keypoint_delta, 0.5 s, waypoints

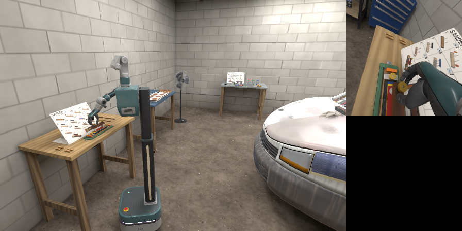R -746 655 1637, 1 100 0, -71 1 -71, 31, tips 15 24 124, 24 70 125, 6 70 126, -10 40 66, -22 39 59. Base. Camera 768, 0 33 94, 100 0 0

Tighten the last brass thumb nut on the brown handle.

R499499500465501512531499483t500500500i500500500m500500500r500500500l500500499 B500500500
